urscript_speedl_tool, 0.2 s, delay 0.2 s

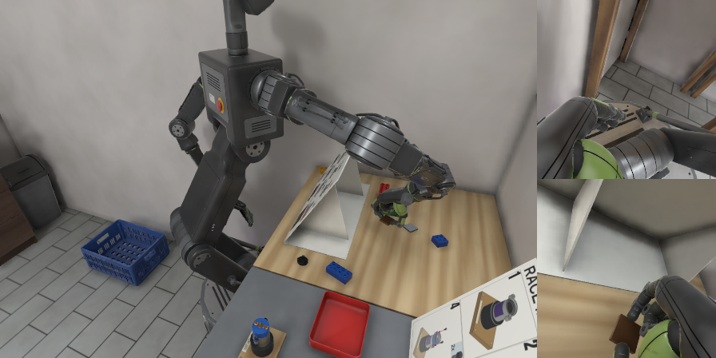R 333 635 755, 0 100 -1, -62 0 78, 15, tips 18 25 107, 17 67 108, 6 44 67, -9 40 59, -21 40 54. L -176 908 1103, 2 63 -78, -96 -21 -19, 96, tips 15 12 123, 21 -106 124, 4 -106 125, -12 -107 122, -28 -104 102. Base. Camera 1464, -2 53 85, 100 4 0

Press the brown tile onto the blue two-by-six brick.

speedl(in_tool([-0.203, 0.131, -0.025, 0.00, -0.03, 1.30]), a=5) # right
rq_move(254) # right
set_thumb([0.000, 0.000, 0.000]) # right
set_index([-0.002, 0.005, -0.003]) # right
set_middle([0.000, 0.005, -0.007]) # right
set_ring([-0.005, 0.004, -0.002]) # right
set_little([-0.001, 0.002, -0.006]) # right
speedl(in_tool([0.000, 0.000, 0.000, 0.00, 0.00, 0.00]), a=5) # left
rq_move(0) # left
set_thumb([0.000, 0.000, 0.000]) # left
set_index([0.000, 0.000, 0.000]) # left
set_middle([0.000, 0.000, 0.000]) # left
set_ring([0.000, 0.000, 0.000]) # left
set_little([0.000, 0.000, 0.000]) # left
set_base([0.000, 0.000, 0.00])
